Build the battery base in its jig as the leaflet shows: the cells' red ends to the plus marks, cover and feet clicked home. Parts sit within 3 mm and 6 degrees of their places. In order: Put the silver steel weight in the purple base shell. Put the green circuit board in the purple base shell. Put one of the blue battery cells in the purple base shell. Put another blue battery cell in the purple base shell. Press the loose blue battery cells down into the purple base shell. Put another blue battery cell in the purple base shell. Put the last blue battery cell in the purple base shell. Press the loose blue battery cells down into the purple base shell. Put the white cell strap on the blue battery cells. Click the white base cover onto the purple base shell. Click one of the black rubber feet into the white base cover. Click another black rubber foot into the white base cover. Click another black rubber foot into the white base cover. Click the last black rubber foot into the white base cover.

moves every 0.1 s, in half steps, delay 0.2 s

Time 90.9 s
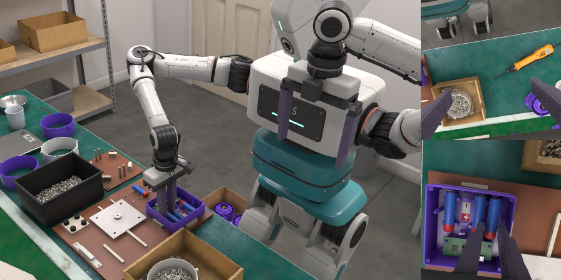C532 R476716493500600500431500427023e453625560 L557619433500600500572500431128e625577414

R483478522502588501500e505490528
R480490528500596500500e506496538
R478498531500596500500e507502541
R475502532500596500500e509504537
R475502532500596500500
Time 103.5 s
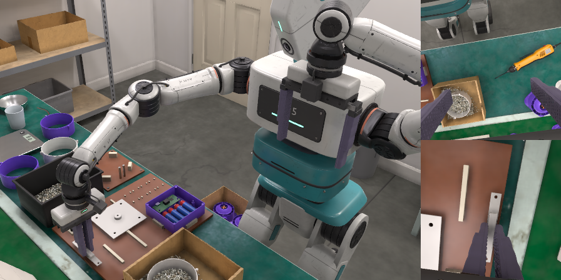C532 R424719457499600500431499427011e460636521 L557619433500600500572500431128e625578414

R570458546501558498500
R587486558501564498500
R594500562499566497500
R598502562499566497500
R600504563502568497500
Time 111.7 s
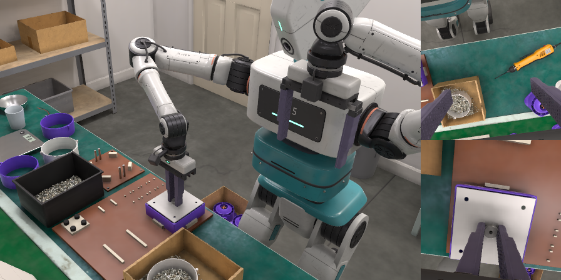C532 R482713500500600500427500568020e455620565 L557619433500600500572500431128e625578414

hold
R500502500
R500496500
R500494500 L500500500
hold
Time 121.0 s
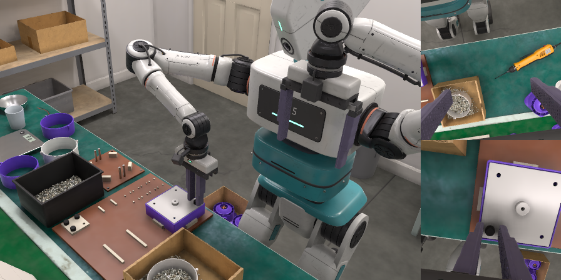C532 R497710500500600500427500568024e454619557 L557619433500600500572500431128e625578414

R379506487e504510537
R376510488e502512524
R376510488e501508507
R376512488
R377512486
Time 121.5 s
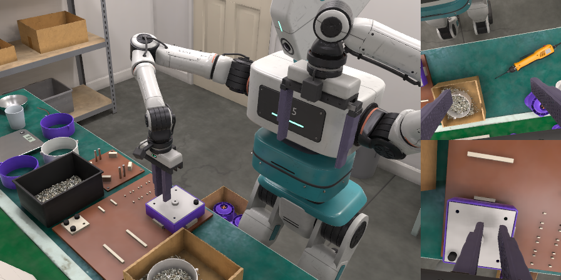C532 R470706497501600500427500568024e455618568 L557619434500600500572500431128e625578414

R375512485
R374512487
R374512487
R375512485
R383514484
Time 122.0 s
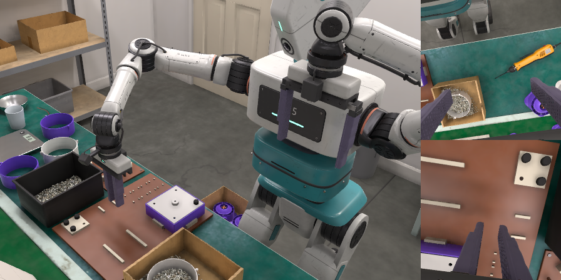C532 R435709494501600500427501568024e454621563 L557619434500600500572500431128e625578414

R415522489
R449528492
R477520496
hold
hold
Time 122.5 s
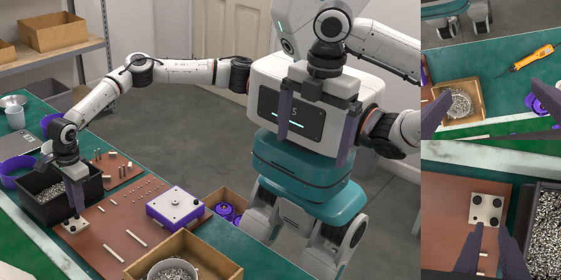C532 R409714491501600500427501568024e453628549 L557619433500600500572500431128e625578414

hold
R500520500
R499536502
R500534500
R501522498
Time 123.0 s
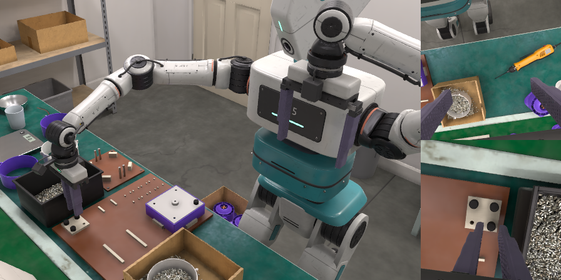C532 R409717491500600500427500568024e453629548 L558619434500600500572500431128e625578414

R500510500
hold
hold
R500500500500500500476
hold
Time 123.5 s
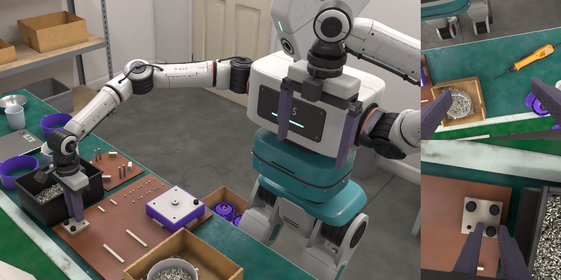C532 R408722491500600500427500568024e453631547 L557619434500600500572500431128e625578414

hold
hold
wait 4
R502468501
R510440503e499462518
R541438514
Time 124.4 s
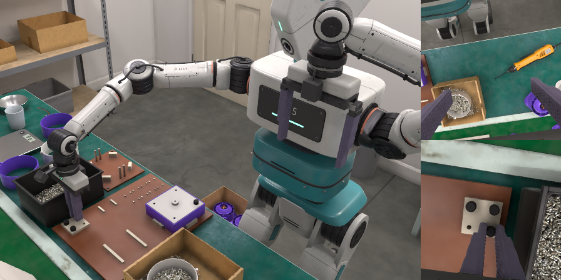C532 R408722491500600500427500568014e453631547 L557619434500600500572500431128e625578414

R575456526
R596476533
R606490536
R608496536
R610498537
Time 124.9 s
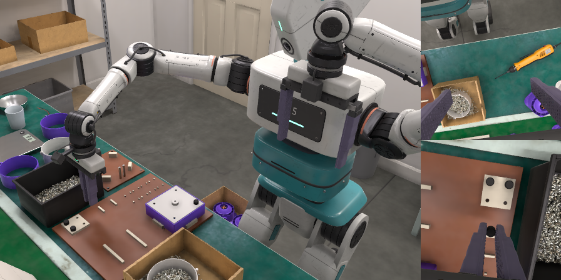C532 R420710495499600500427499568014e454622562 L557619434500600500572500431128e625578414

R609498538
R607498537e514500545
R608498536e513498537
R608498536
R607498537
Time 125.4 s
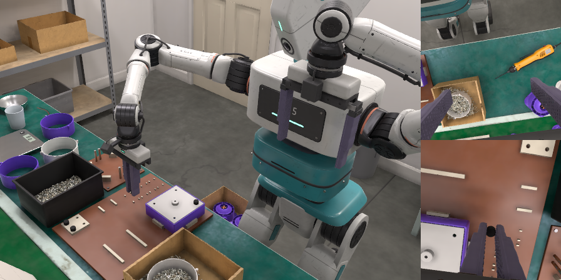C532 R450708505499600500427499568014e458622579 L557619434500600500572500431128e625578414

R600500534
R571512524
R541522514
R518518505
hold
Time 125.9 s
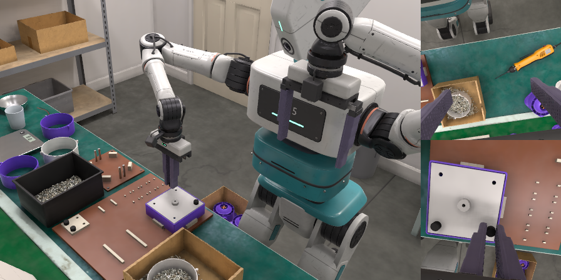C532 R478708514499600500427499568014e460624585 L558619434500600500572500431128e625578414

hold
R500500500
hold
R499504502
R499508502
R499514502
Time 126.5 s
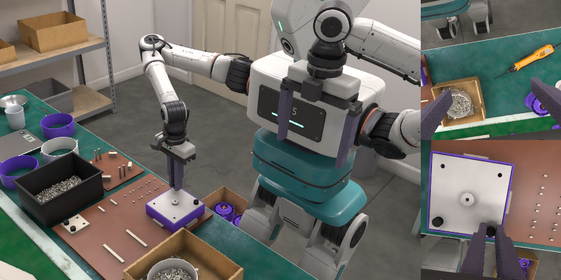C532 R481711515500600500427500568014e460625585 L557619434500600500572500431128e625578414

R500516500
R500512500
R500508500
R500502500
R500498500
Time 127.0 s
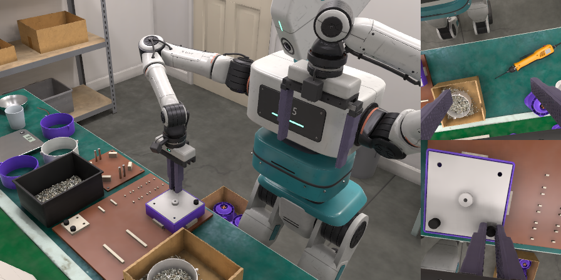C532 R481713516500600500427500568014e460625584 L558619434500600500572500431128e625578414

R500496500
hold
hold
R498496499
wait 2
R500500500
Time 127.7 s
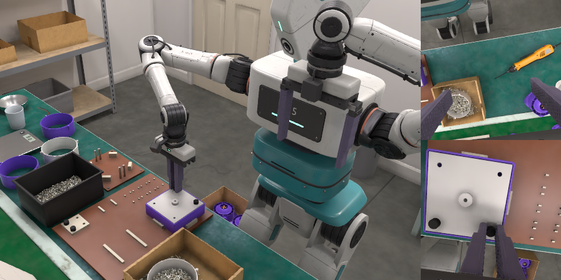C532 R481713516500600500427500568014e460625584 L557619433500600500572500431128e625578414

R500502500498500499515
R502500501498500499510
hold
hold
hold
R500500500
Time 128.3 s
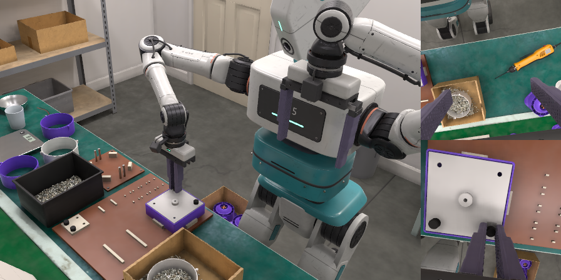C532 R481713516500600500427500568014e460626585 L557619434500600500572500431128e625578414

R498496499
R490474494
R476456486
R443468470
R414492456
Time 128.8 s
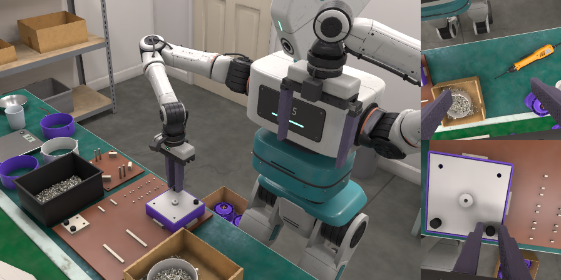C532 R480711515500600500427500568024e460625586 L557619434500600500572500431128e625578414

R402506450
R399508448
R399508448
R399510448
R399510448
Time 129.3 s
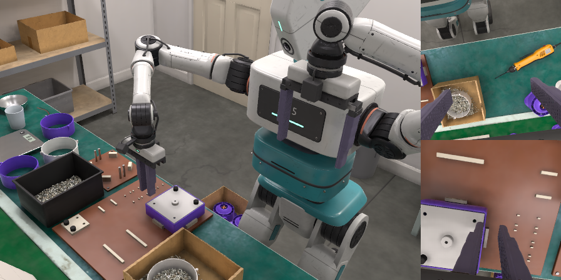C532 R461707505501600500427501568024e457623577 L557619433500600500572500431128e625578414

R399510448e489498430
R399508448
R398508449
R403510452
R409510454
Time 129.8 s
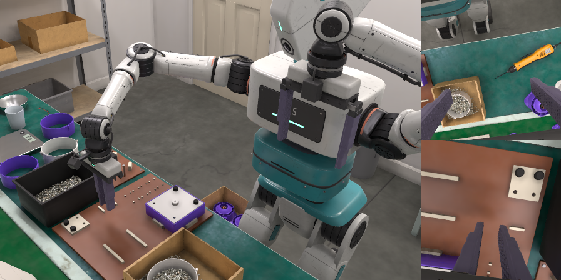C532 R430710489501600500427501568024e454623558 L557619434500600500572500431128e625578414

R433518465
R460526477
R480520491
R492508498
hold
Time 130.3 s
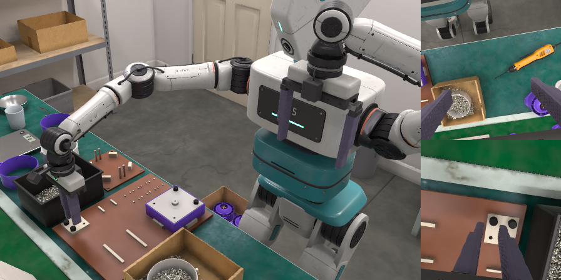C532 R410714479501600500427501568024e455631536 L557619433500600500572500431128e625578414

hold
R498518499501500503500
R499536502
R500534500
R500522500
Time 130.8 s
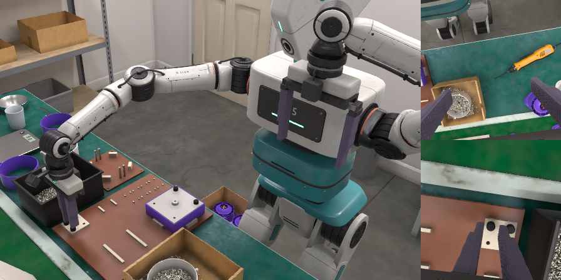C532 R409716479500600500427500568024e455632535 L557619434500600500572500431128e625578414

R500510500
hold
hold
R500500500502500501476
hold
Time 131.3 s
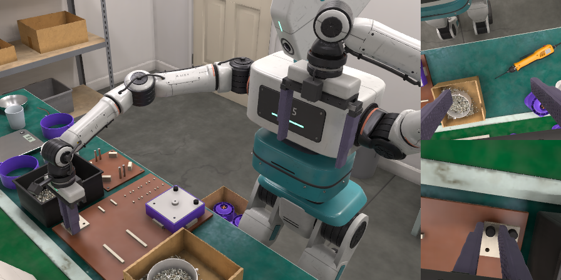C532 R409722479499600500427500568024e456635534 L557619434500600500572500431128e625578414

R500500500500500500500
R500500500
hold
hold
hold
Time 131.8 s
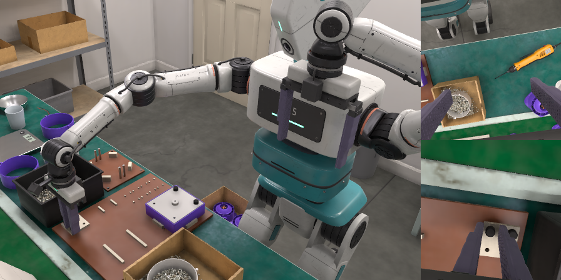C532 R409722479499600500427499568024e456635534 L557619434500600500572500431128e625578414

hold
hold
hold
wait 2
R503464499
R511432501
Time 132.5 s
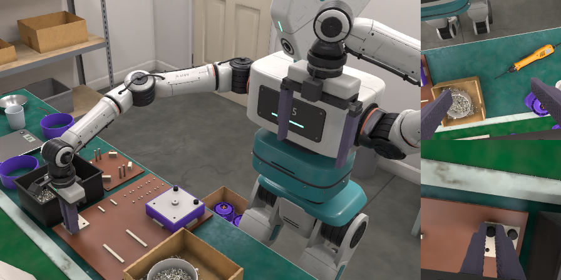C532 R409722479499600501427499568014e456635534 L557619434500600500572500431128e625578414

R545434505
R586458507
R608478508e496460560
R621490509e499472547
R628496510e500482537
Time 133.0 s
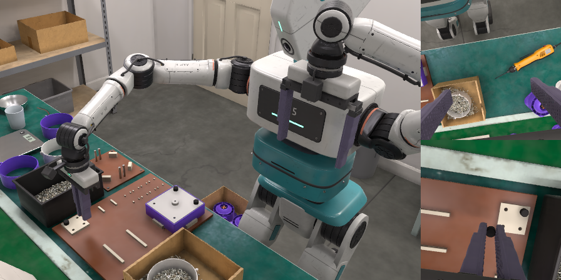C532 R422709480498600500426498568014e454626544 L557619434500600500572500431128e625578414

R628500510
R628500510
R629500508
R629498508
R624500508
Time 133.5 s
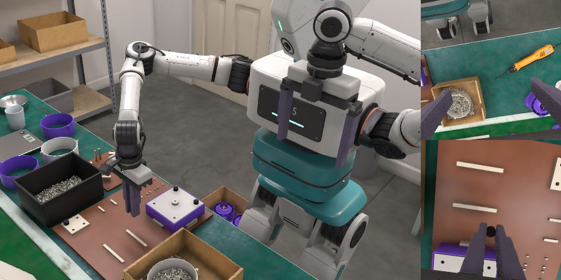C532 R457708482498600500426499568014e454620554 L557619434500600500572500431128e625578414

R597510507e501494473
R562522505e501498478
R530520503e500504488
hold
R501500498
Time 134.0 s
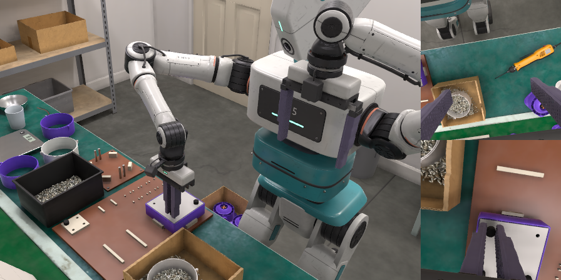C532 R482710484499600500427499568014e454618549 L558619433500600500572500431128e625578414

hold
hold
R500504500
R501508498
R501512498499500497500
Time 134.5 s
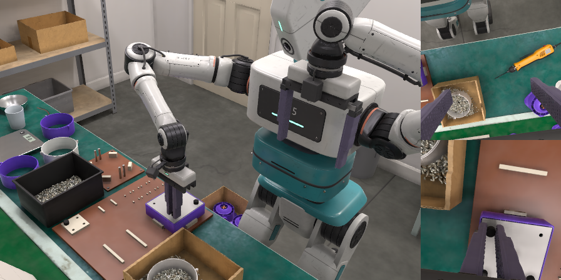C532 R482711484499600500427499568014e454619549 L557619433500600500572500431128e625578414

R500516500
R500514500
R500512500
R500504500
R500498500
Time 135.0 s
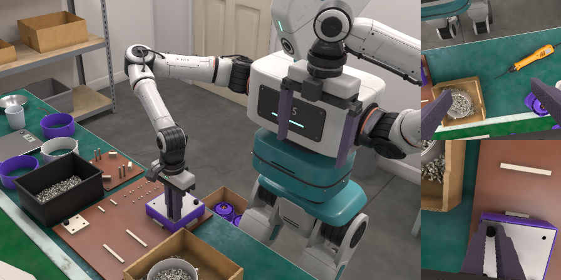C532 R482713484500600500426500568014e454620548 L558619434500600500572500431128e625578414

R500496500
R500494500
hold
hold
hold
R501500498
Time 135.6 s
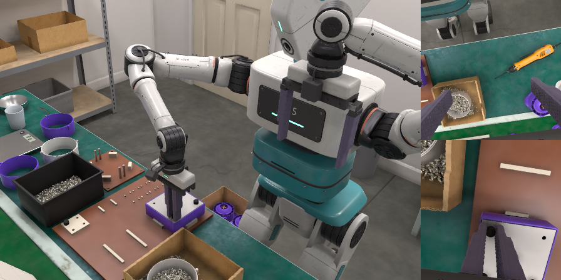C532 R482713484500600500427500568014e454620549 L557619434500600500572500431128e625578414

R501502498502500501515
R500500500500500500510
hold
hold
R498496499
R491474500
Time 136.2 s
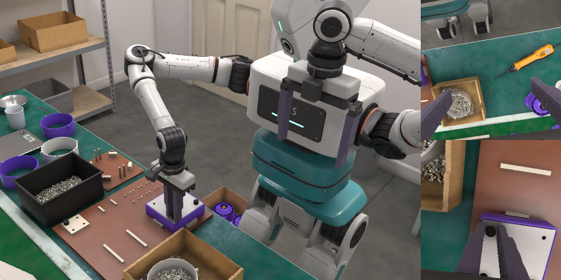C532 R482713484500600500427500568024e454620549 L557619434500600500572500431128e625578414

R477454501
R439464502
R405488502
R390504500
R387510501e499506513
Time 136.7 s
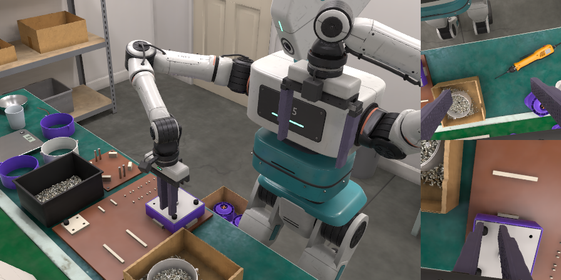C532 R478707484500600500426500568024e454618553 L558619434500600500572500431128e625578414

R387510501501500503500
R387510501
R387510501
R387510501
R388510499
